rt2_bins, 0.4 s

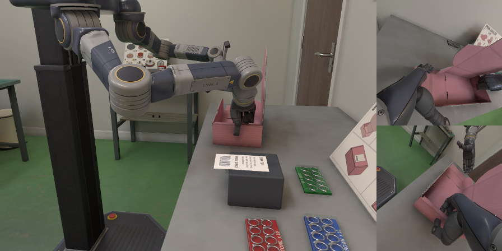R 523 -126 836, 3 -3 -100, -4 100 -4, 3, tips 20 33 107, 20 54 102, 6 49 66, -10 43 53, -22 42 51. L 499 185 912, -15 -87 -46, -94 -3 35, 96, tips 15 36 106, 21 -129 107, 4 -130 109, -12 -131 104, -31 -125 83. Base. Camera 509 -1001 1158, -15 94 -32, 99 16 -1

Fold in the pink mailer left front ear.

0 128 128 128 128 128 128 255 128 128 128 128 128 128 128 128 128 128 128 128 128 128 128 128 128 128 128 128 128 23 129 113 140 124 144 140 129 191 113 128 189 121 132 174 141 128 128 128
